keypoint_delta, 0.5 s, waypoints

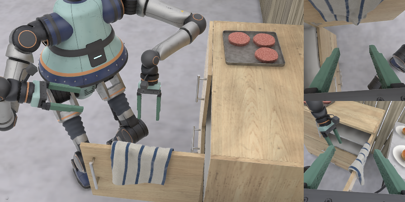R -247 746 781, 89 41 21, 24 -2 -97, 80. L -35 983 926, -5 91 -41, -99 1 14, 60. Camera 1800, -2 70 72, 100 2 0

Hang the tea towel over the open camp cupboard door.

R500500500 L500496501500499500500499500
